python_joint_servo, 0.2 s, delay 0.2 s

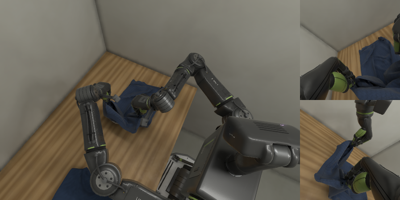R joints 99 28 -79 119 67 -101 88, 439 -52 251, 0 -1 -100, 100 -4 0, 0, tips 13 37 124, 22 48 125, 2 49 125, -13 47 122, -28 49 110. L joints 98 10 -81 52 104 -69 -24, 611 -23 260, 0 1 -100, -42 91 1, 0, tips 15 -38 125, 21 -50 126, 4 -49 125, -13 -48 122, -28 -49 109. Torso joints 367. Base. Camera 240 235 984, 23 -44 -87, -84 -54 5
right.servo_j([1.723, 0.484, -1.371, 2.071, 1.161, -1.763, 1.533])
right.gripper.move(0.000)
right.move_thumb(0.013, 0.037, 0.124)
right.move_index(0.022, 0.048, 0.125)
right.move_middle(0.002, 0.049, 0.125)
right.move_ring(-0.013, 0.047, 0.122)
right.move_little(-0.028, 0.049, 0.110)
left.servo_j([1.708, 0.175, -1.412, 0.902, 1.813, -1.203, -0.426])
left.gripper.move(0.000)
left.move_thumb(0.015, -0.038, 0.125)
left.move_index(0.021, -0.050, 0.126)
left.move_middle(0.004, -0.049, 0.125)
left.move_ring(-0.013, -0.048, 0.122)
left.move_little(-0.028, -0.049, 0.109)
torso.move(0.367)
base.move(0.000, 0.000, 0.000)

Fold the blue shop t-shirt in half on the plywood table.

right.servo_j([1.724, 0.488, -1.368, 2.072, 1.164, -1.764, 1.530])
right.move_thumb(0.019, 0.072, 0.106)
right.move_index(0.018, 0.028, 0.115)
right.move_middle(0.005, 0.038, 0.119)
right.move_little(-0.027, 0.049, 0.109)
left.servo_j([1.711, 0.167, -1.410, 0.891, 1.813, -1.205, -0.428])
left.move_thumb(0.020, -0.073, 0.106)
left.move_index(0.019, -0.029, 0.115)
left.move_middle(0.005, -0.039, 0.120)
left.move_ring(-0.013, -0.047, 0.122)
